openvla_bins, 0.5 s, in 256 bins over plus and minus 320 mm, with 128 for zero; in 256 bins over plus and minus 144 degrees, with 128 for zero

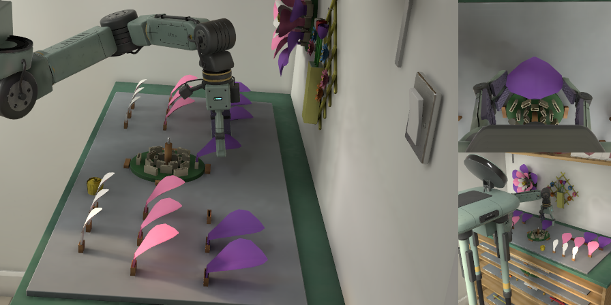R -18 -21 1635, 5 92 40, 0 40 -92, 93. Base. Camera 695, 8 -92 -39

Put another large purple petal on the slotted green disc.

128 128 128 128 128 128 218 128 128 128
